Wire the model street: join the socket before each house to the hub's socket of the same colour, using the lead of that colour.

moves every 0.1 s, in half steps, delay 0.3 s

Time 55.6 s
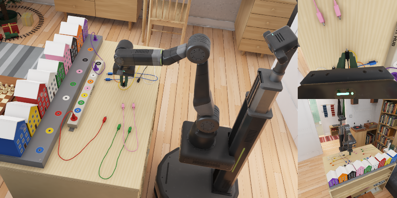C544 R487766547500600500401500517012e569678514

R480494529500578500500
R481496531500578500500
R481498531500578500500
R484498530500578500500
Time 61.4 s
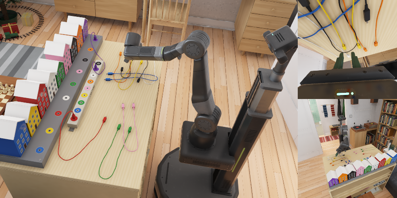C544 R507760604516580558406493535024e569679523

R503506503
hold
hold
hold
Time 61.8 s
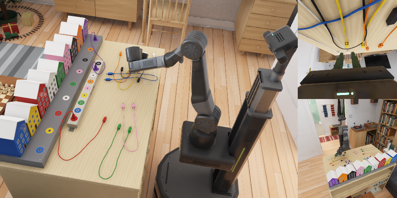C544 R510764606520564574403500526024e566680523

R502506501
R503514505
R505528513
R506538517
R505534513
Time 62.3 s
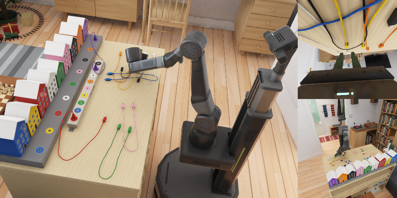C544 R510765607520564574403500526024e565681524

R504522507
R503508503
hold
hold
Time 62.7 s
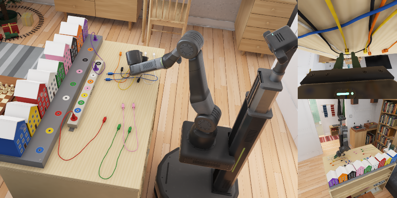C544 R511772610520564574403500526024e562682527

R501498498500500500476
hold
hold
hold
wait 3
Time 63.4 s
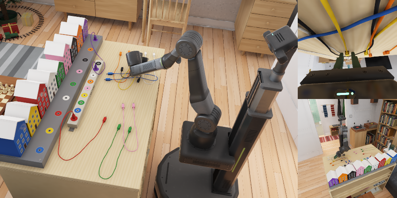C544 R511773610520564574403500526024e561683527

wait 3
R502486500
R501466498
R502436489501500504500
R500416475502502508500
R494412446503504520500
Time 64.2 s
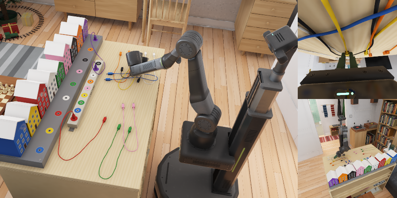C544 R511773611520564574403500526012e562683527

R488420414503504532500
R481432393502508551500
R478446386499512566500
R471456386491514574500
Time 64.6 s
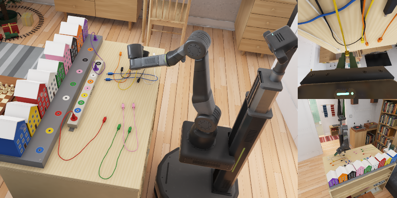C544 R510757605516565574404493527012e571678521

R467462384481516578500
R459472384473518578500
R451482384464518576500
R442494384457518572500
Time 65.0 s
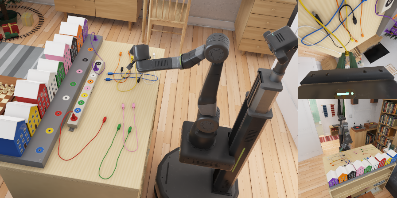C544 R505745582492567574419453534012e590674510

R435500388449520565500
R428508392443520556500
R422514395438520551500
R415516399434522542500
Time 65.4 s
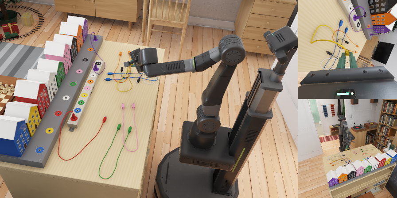C544 R496740557463571560459429558012e603673508

R409516408432524534500
R397518427434522526500
R387526448442518517500
R385544473455514508500
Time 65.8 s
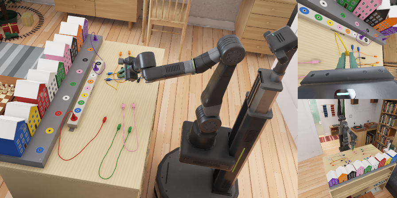C544 R480742535443574536494453588012e600673508

R390560493468510505500
R405566506482506504500
R424558507
R450540507
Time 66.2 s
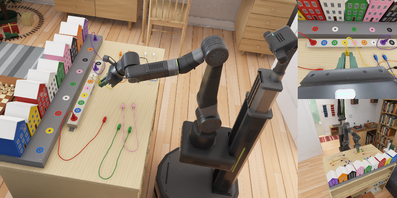C544 R457748523437577513511492599012e581675506

R473522506500500500500
R491510504
hold
hold
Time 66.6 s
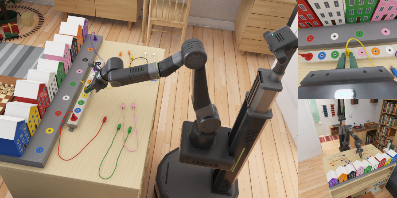C544 R441760524436577509514500599012e563680506

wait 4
R502498501
hold
hold
hold
R502502500
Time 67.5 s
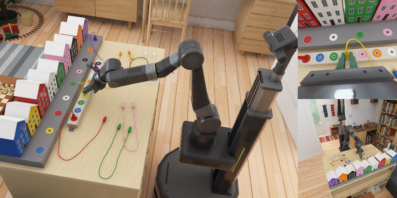C544 R439761525436577509514500599012e561681506

R502506500
R502510500
R502512500
R502516501
R502520501
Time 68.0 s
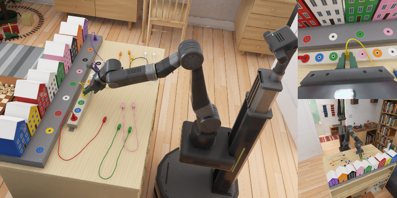C544 R439763525436577509514500599012e560681506

R502524500
R502528500
R502524500
R502520500
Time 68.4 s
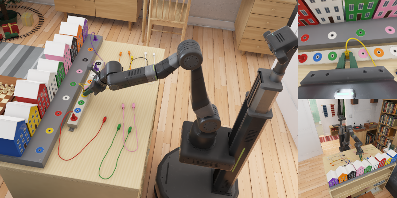C544 R439765525436576509514500599012e559682506

R502508500
R502498500
R502494500
hold
